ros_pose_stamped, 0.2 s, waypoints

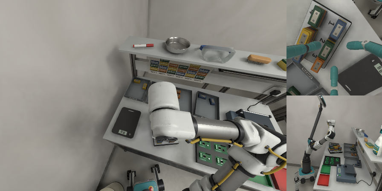R 446 -124 232, 2 -11 -99, 10 99 -11, 54, tips 0 -34 199, 29 17 199, -29 17 200. Base. Camera 310 -18 738, 56 -9 -82, -16 -99 0
pose: {position: {x: 0.4457, y: -0.1237, z: 0.2315}, orientation: {x: 0.048, y: 0.997, z: -0.055, w: 0.013}}
gripper: {position: 0.0544}
thumb: {thumb_x: 0.0000, thumb_y: -0.0343, thumb_z: 0.1995}
index: {index_x: 0.0288, index_y: 0.0166, index_z: 0.1994}
middle: {middle_x: -0.0288, middle_y: 0.0166, middle_z: 0.1997}
base: {forward: 0.0000, left: 0.0000, turn_left: 0.000}

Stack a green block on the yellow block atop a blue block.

finished: true
